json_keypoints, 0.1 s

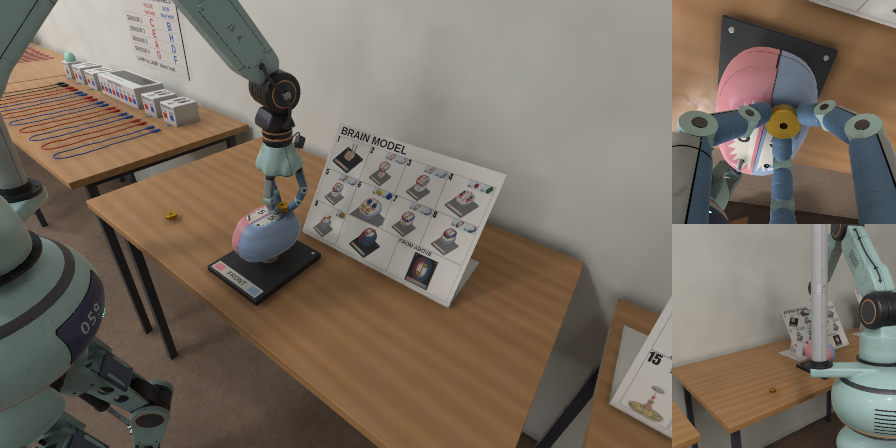R 436 208 154, 1 1 -100, 47 -88 0, 23, tips 0 -20 145, 16 11 146, -18 8 146. Base. Camera 434 -489 598, 14 80 -58, 99 -15 4
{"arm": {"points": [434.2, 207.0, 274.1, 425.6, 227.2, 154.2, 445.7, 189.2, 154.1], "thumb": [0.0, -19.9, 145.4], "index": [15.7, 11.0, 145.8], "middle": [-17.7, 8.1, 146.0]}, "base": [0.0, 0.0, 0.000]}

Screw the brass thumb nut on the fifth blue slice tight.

{"arm": {"points": [433.6, 207.7, 275.1, 435.0, 223.1, 155.3, 435.2, 195.0, 155.0], "thumb": [0.0, 2.9, 132.7], "index": [-12.3, -7.0, 125.8], "middle": [11.7, -9.6, 125.1]}, "base": [0.2, -0.1, 0.000]}
